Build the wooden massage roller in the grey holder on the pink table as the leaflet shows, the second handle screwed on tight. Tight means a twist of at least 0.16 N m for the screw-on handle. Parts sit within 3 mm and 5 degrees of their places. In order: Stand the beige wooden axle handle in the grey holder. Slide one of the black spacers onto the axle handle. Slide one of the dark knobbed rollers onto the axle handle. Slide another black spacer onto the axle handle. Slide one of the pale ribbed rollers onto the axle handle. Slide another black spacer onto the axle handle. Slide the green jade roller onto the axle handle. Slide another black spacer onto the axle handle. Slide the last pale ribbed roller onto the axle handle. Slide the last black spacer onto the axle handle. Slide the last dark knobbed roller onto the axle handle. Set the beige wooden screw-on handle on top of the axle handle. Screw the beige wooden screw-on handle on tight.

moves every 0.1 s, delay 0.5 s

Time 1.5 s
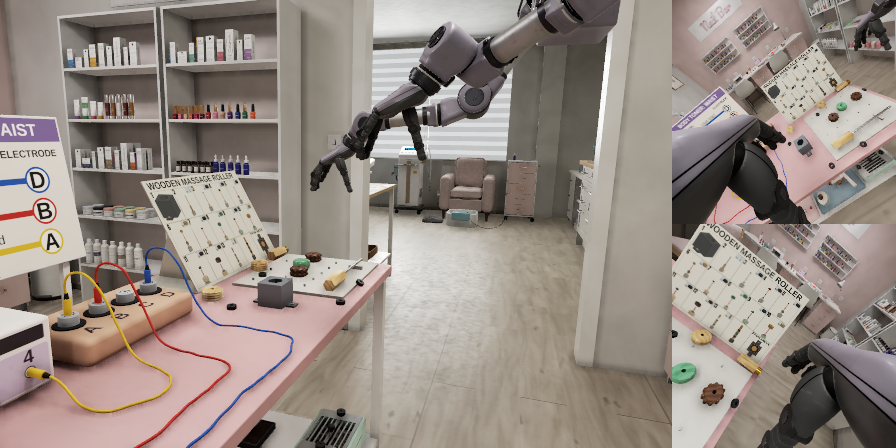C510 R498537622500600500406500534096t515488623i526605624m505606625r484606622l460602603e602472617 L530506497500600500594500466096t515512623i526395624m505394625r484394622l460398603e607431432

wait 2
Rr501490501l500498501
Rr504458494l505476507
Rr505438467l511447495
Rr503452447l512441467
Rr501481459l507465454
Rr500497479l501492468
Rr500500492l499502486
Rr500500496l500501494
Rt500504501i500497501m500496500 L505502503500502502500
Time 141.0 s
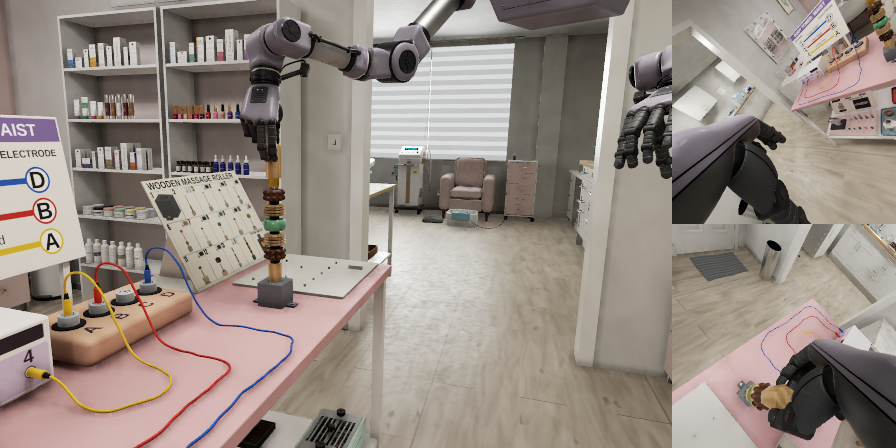C510 R467506515515593534462537415028t515525624i522567625m505568625r488542556l472539551e537455557 L625508445494597476586517547096t515512623i526395624m505394625r484394622l460398603e710459520

R499500503501555500500
R500500503500556500500
R501500503500556500500
R502500504500556499500
R503500503500555499500
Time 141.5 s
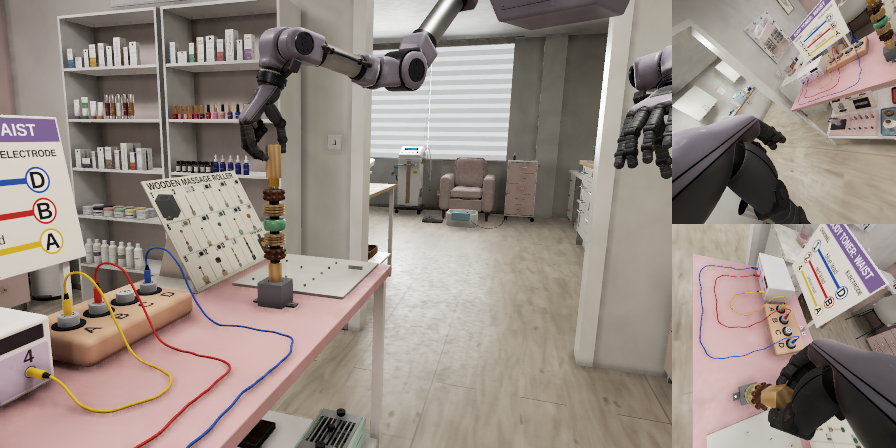C510 R467507516537593503408537491028t515525624i522567625m505568625r488542556l472539551e542459557 L625508445494597476586517547096t515512623i526395624m505394625r484394622l460398603e710459520

R503500502500556499500
R504499501500555500500
R504499500500555499500
R504500499500556499500
R503499499500554500500
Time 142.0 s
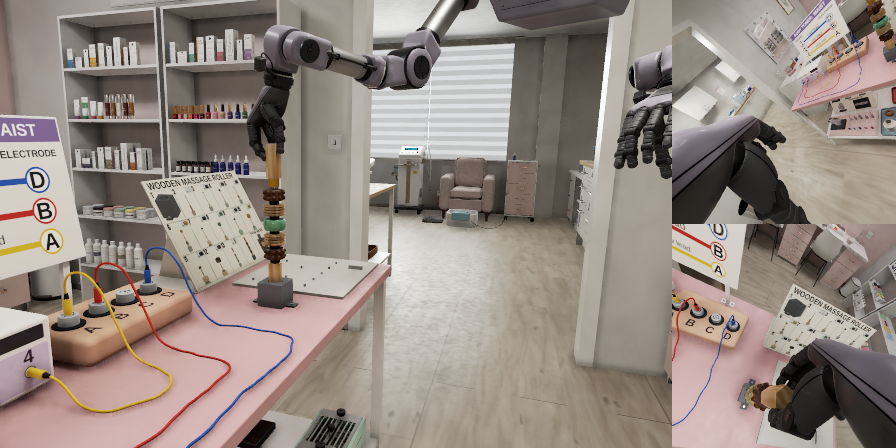C510 R467507517524593471439537570028t515525624i522567625m505568625r488542556l472539551e543458553 L625508445494597476586517547096t515512623i526395624m505394625r484394622l460398603e710459520

R503499499499547500500
R502500499499538500500
R501499499499522500500
R500499499499507500500
hold
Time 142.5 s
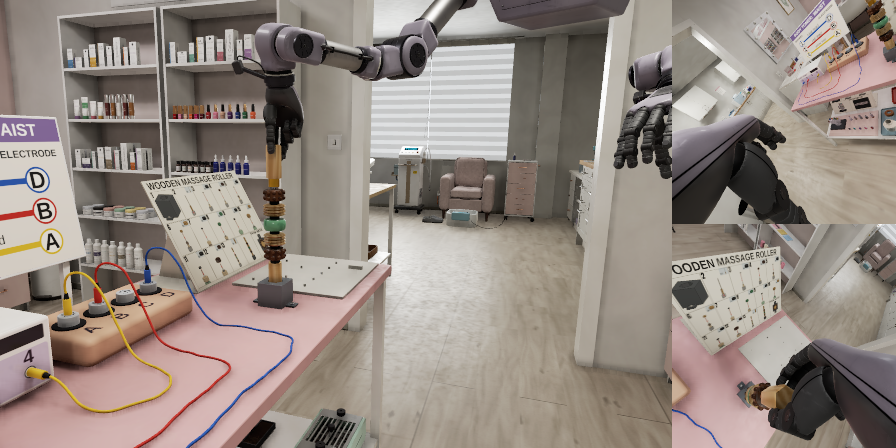C510 R468507516487593466530537588028t515525624i522567625m505568625r488542556l472539551e539451548 L625508445494597476586517547096t515512623i526395624m505394625r484394622l460398603e710459520

hold
hold
hold
hold
R499498499
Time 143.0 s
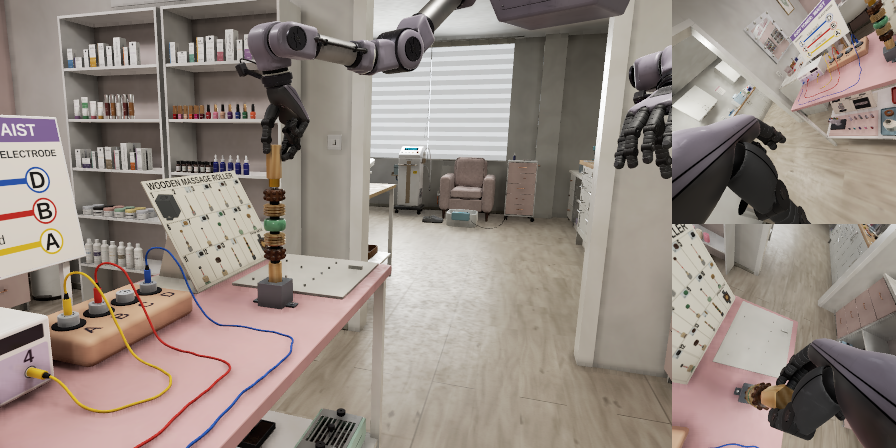C510 R468507516476593472559537572028t515525624i522567625m505568625r488542556l472539551e537449547 L625508445494597476586517547096t515512623i526395624m505394625r484394622l460398603e710459520

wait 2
R499498500499499500500t502510498i500495499m500494498
R499498500499498500500t500499500i500499500m500499500
Ri500501500m500501500
R499499500500497501500
R499500501500487500500t500500499i500501500m500501500
R499501501500474500500t500499500m500501500
R497500501500459500500t500496500i500505500m500505500
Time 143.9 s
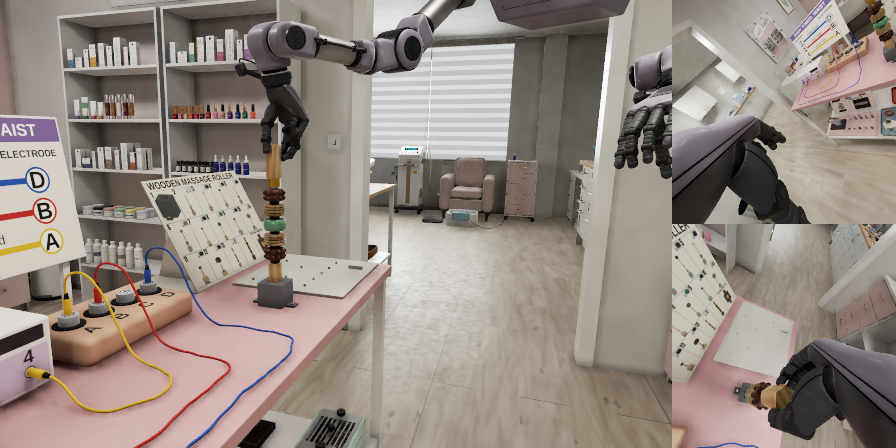C510 R468506516477593471558537572029t515524624i522568625m505568625r488542556l472539551e537449547 L625508445494597476586517547096t515512623i526395624m505394625r484394622l460398603e710459520

R497500500500448500500t500495501i501506500m500505500r500499505l500499504
R496500500500445500500t500497500i500504500l500498505
R496501499500444500500r500499505l500498505
R496501499500444500500r500499505l500500504
R497500498500443500500r500499505l500500503
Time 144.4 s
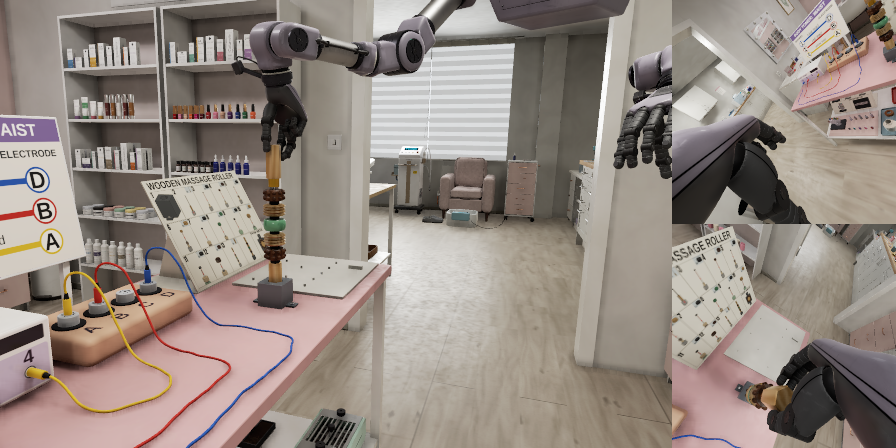C510 R468506516490593464526538589035t515521624i523571626m505572626r488542556l472539551e539451548 L625508445494597476586517547096t515512623i526395624m505394625r484394622l460398603e710459520

R498500497500443500500
R498500496500442500500
R499500496500444500500
R500500496499444500500
R501500496499444500500
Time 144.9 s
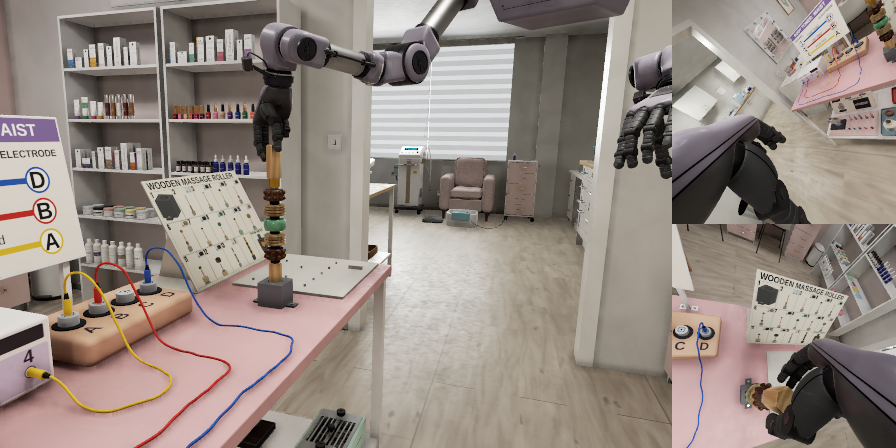C510 R467506516527593473435538566042t515519624i523575626m505575626r489540565l473538558e542457552 L625508445494597476586517547096t515512623i526395624m505394625r484394622l460398603e710459520

R502500497500444500500
R502500497500444500500
R502500497500444500500
R503499498500444500500
R504500499500443499500
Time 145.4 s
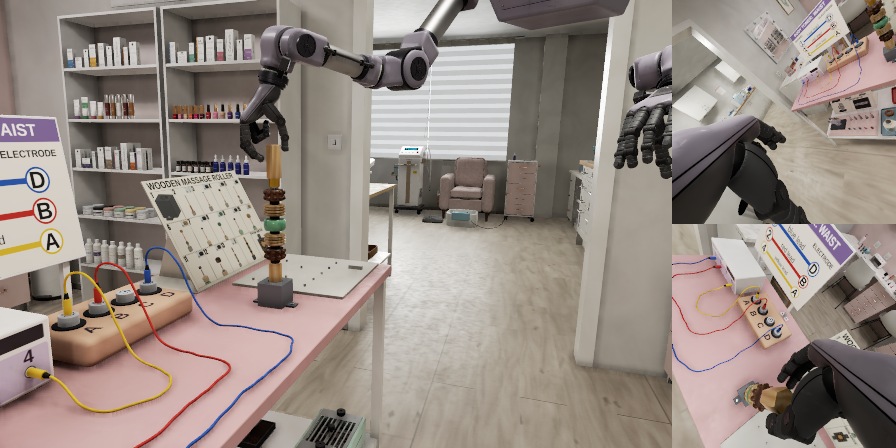C510 R467506515535593515415538464042t515519624i523575626m505575626r489540566l473537559e542458556 L625508445494597476586517547096t515512623i526395624m505394625r484394622l460398603e710459520

R504500500500444499500
R504500500500443499500
R504500501500443499500
R504500502500444499500
R503500503500444500500
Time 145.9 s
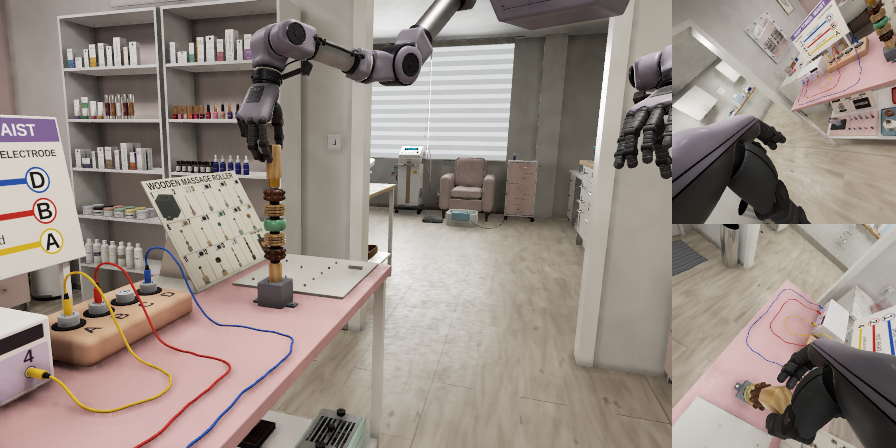C510 R468506515507592537481538410042t515518624i523575626m505575626r489540566l473537559e537455556 L625508445494597476586517547096t515512623i526395624m505394625r484394622l460398603e710459520

R502500503500444500500
R502500503500451499500
R501499502500462499500
R500500502501479500500
hold
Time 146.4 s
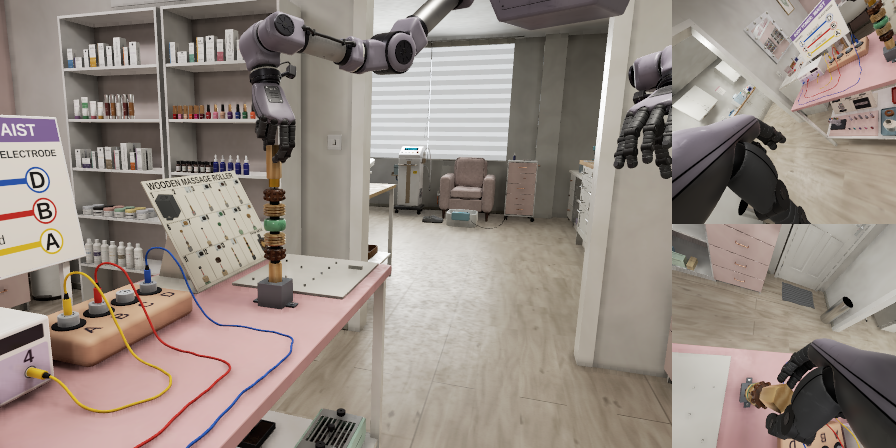C510 R468506515468592521577538448042t515518624i523575626m505575626r489540566l473537559e533449552 L625508445494597476586517547096t515512623i526395624m505394625r484394622l460398603e710459520

hold
hold
hold
hold
R501501500
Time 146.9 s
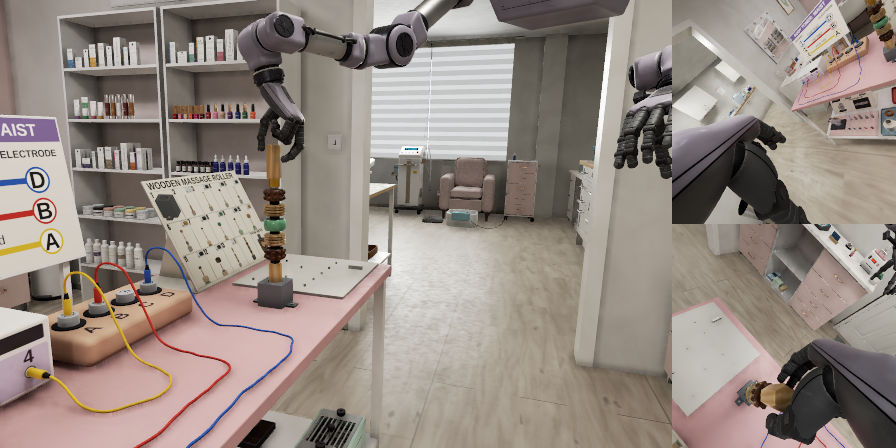C510 R468506516463593505592538489042t515519624i523575626m505575626r489540566l473537559e533446549 L625508445494597476586517547096t515512623i526395624m505394625r484394622l460398603e710459520

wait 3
R500500500500501500500t500501500i500498500m500498500
R500500500500502500500t500505500i499494500m500494500
hold
Rt500504500i499494500m500494500
Rt500503501i499494500m500494500
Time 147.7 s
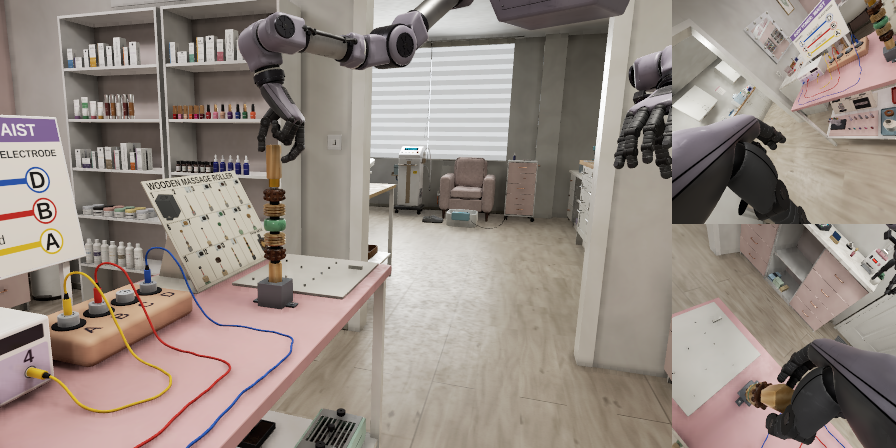C510 R469506516463593505592538488042t515518624i523575626m505575626r489540566l473537559e533447549 L625508445494597476586517547096t515512623i526395624m505394625r484394622l460398603e710459520

Rt500499500i500499499m500499499
Rt501508498i500497499m500497498r500500499
R500500500500503500500t501517496i500494498m500494497r500500497l500500498
R499500499500514500500t502521495i499490498m500491497
R499500498500527500500t502519495r500500497l500500497
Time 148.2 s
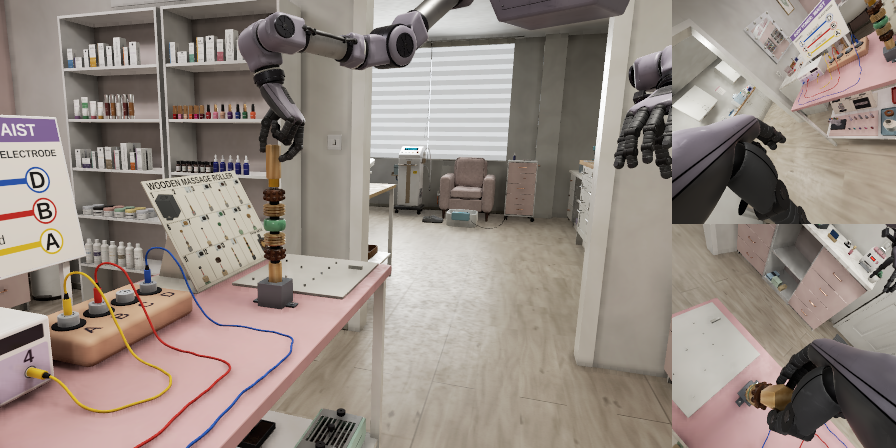C510 R469506516463593506592538487031t515522625i522568626m505568626r489540566l473537559e533447549 L625508445494597476586517547096t515512623i526395624m505394625r484394622l460398603e710459520

R498500498500540501500t502519495i499490498m500489497r500500497
R497500497500551501500i499490497r500500497l500500498
R497500497500556501500r500500497l500500498
R496500498500558501500
R496500499500556501500r500501497l500501498
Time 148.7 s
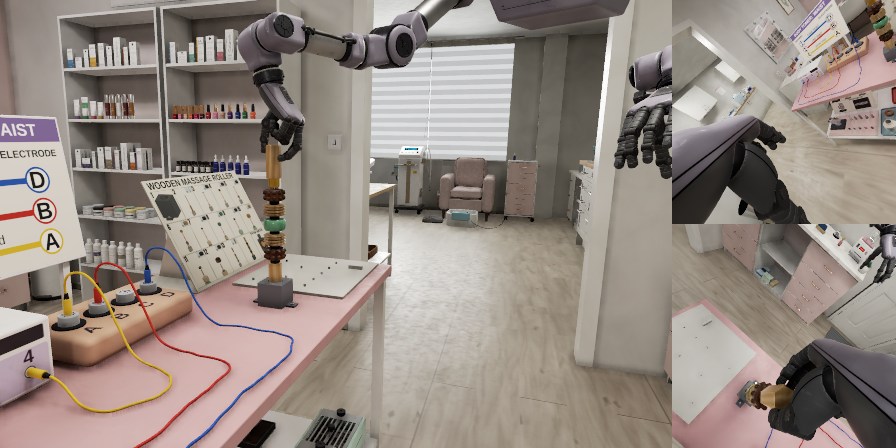C510 R469506515465593514587537468028t515525624i522567625m505568625r489540563l473537557e532447549 L625508445494597476586517547096t515512623i526395624m505394625r484394622l460398603e710459520

R495500500500557501500
R495500501500556501500
R496500501501555501500t503519495r500501499l500501498
R497500502501556501500
R497500502501557500500
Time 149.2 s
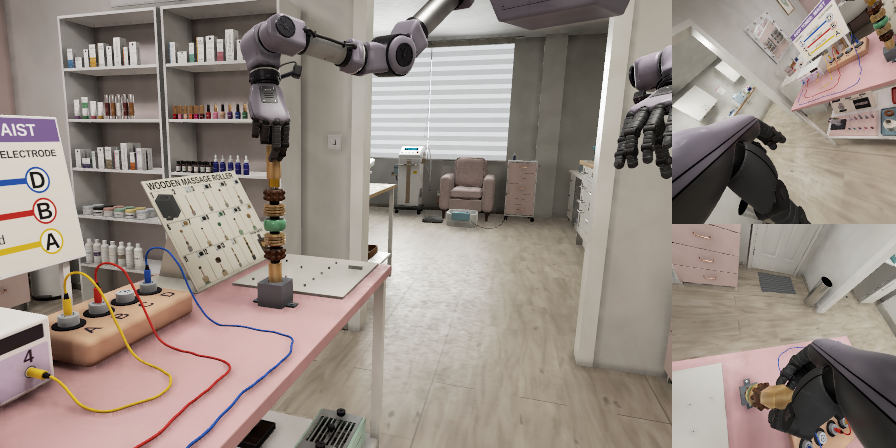C510 R468506515494593537517537409028t514524624i522567625m505568625r488541558l473538554e534452555 L625508445494597476586517547096t515512623i526395624m505394625r484394622l460398603e710459520

R498500503501557500500
R498500504501556500500r500501499l500501499
R500500504500556500500
R500500504500556500500
R501500503500558499500
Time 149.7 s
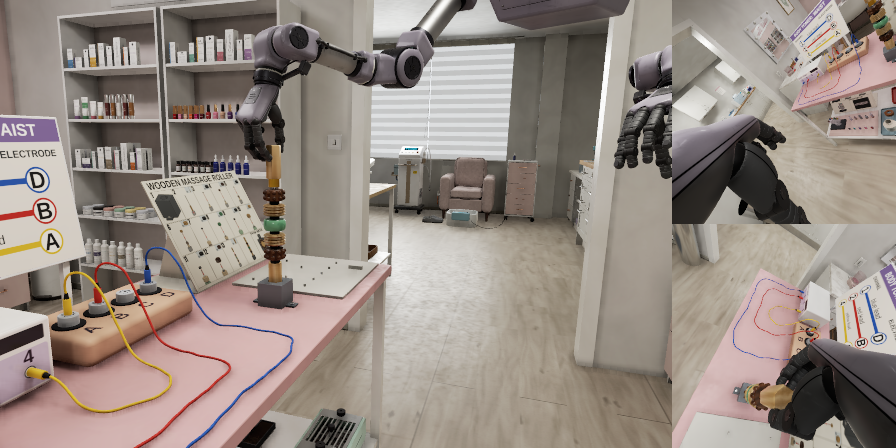C510 R467507515532593520422537450028t515524624i522567625m505568626r488542556l472539551e540458558 L625508445494597476586517547096t515512623i526395624m505394625r484394622l460398603e710459520

R502500503500557499500
R503500503501556499500
R504500502500557499500
R504500500500556499500
R504500500500556499500
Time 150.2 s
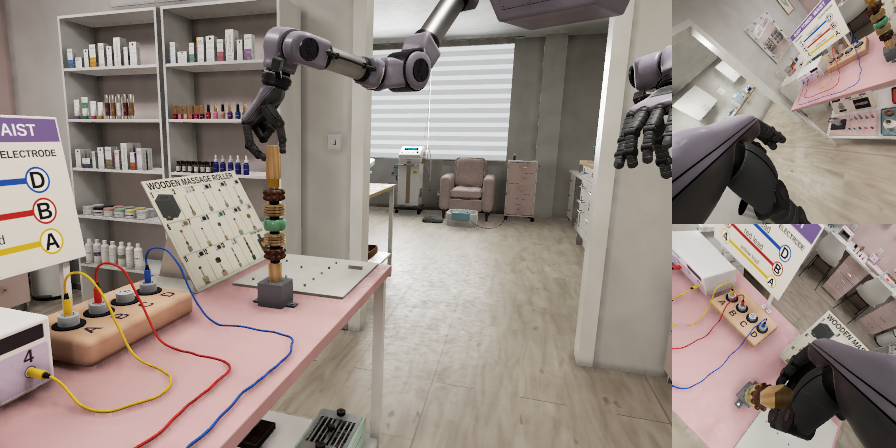C510 R467507516532593481419537545028t515524624i522567625m505567626r488543555l472540550e543459555 L625508445494597476586517547096t515512623i526395624m505394625r484394622l460398603e710459520

R504500499499557499500
R504500499499556499500
R504500498499549499500
R503500498499539499500
R501500498499522499500
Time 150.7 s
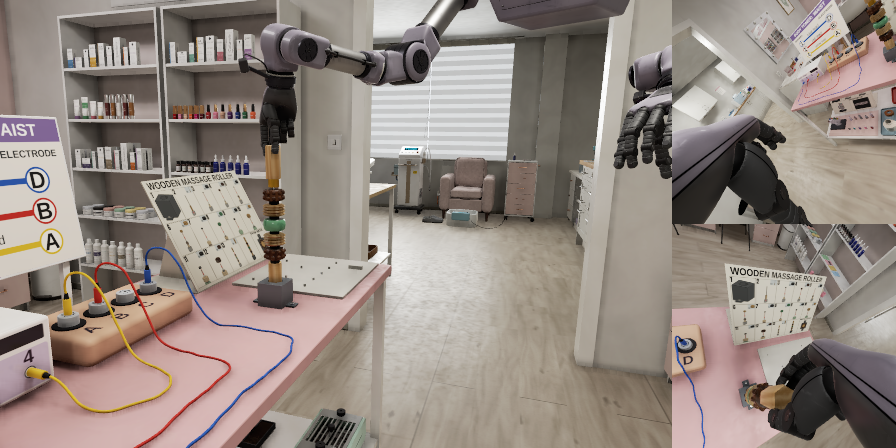C510 R468507517503593463490537592028t515524624i522566625m505567626r488543555l472540550e541454549 L625508445494597476586517547096t515512623i526395624m505394625r484394622l460398603e710459520

hold
R500500499
hold
Rt502515496i500493498m500492497
R500500500499499501500t501505499i500498499m500497499
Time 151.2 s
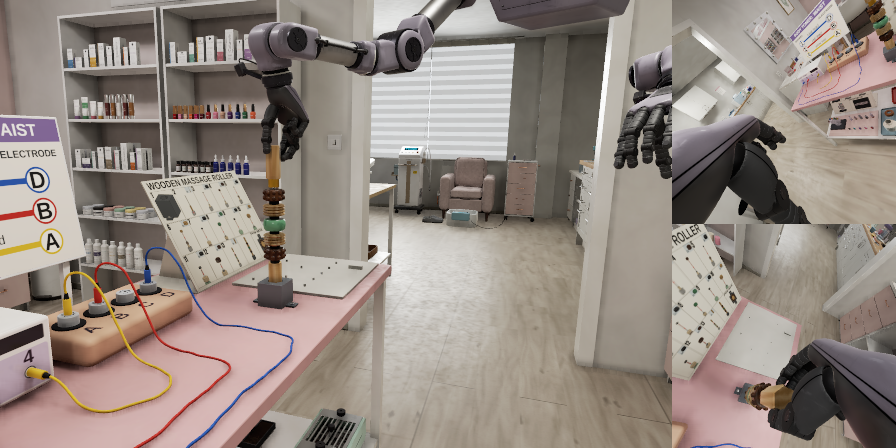C510 R468507516476593472560537572028t515524624i522566625m505567625r488543555l472540550e537449547 L625508445494597476586517547096t515512623i526395624m505394625r484394622l460398603e710459520

R500500500499498501500t500499500i500501500m500501500
R500501500500498500500
R499500500500497500500m500501500
R499500500500487500500t500499500i500501500m500501500
R499501501500473500500t500497500i500503500m500503500
R497501501500458500500t500494500i501507500m500507500r500499503l500499503
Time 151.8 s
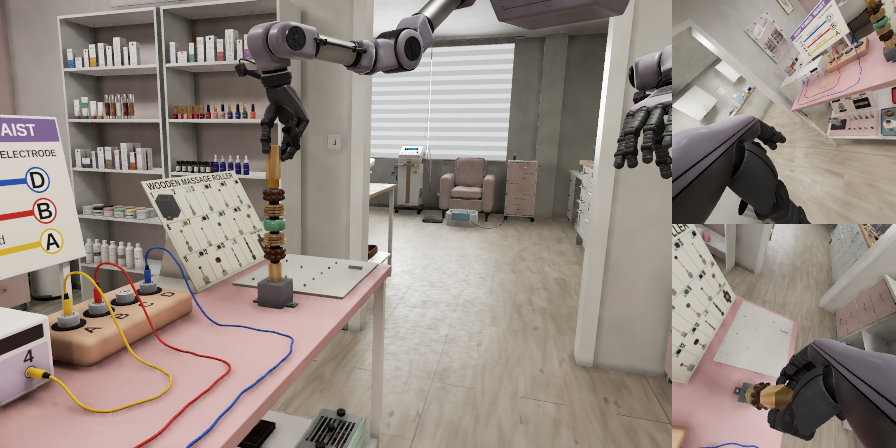C510 R468507516476593471558537572030t515523624i522568625m505568625r488543555l472540550e537449547 L625508445494597476586517547096t515512623i526395624m505394625r484394622l460398603e710459520

R496500501500449500500m500506500r500498506l500499504
R496500500500445500500t500499500r500497507l500499505
R496500499500443500500i500501500r500499506l500499505
R496500498500444500500r500500504l500499504
R497500498500444500500r500500503l500499503
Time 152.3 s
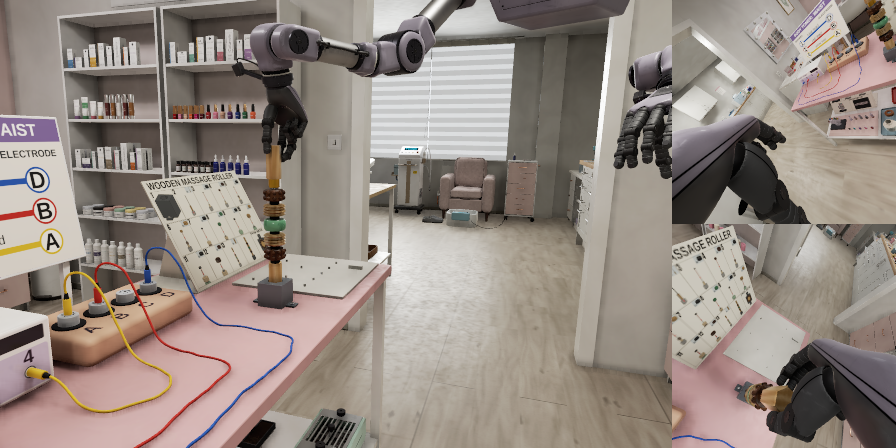C510 R468507516493593463517537591041t515518624i523574625m505574626r488542557l472539552e539451548 L625508445494597476586517547096t515512623i526395624m505394625r484394622l460398603e710459520

R498500497499443500500
R498500496499443500500
R498500496500443500500
R500500496500444500500
R501500496499443500500
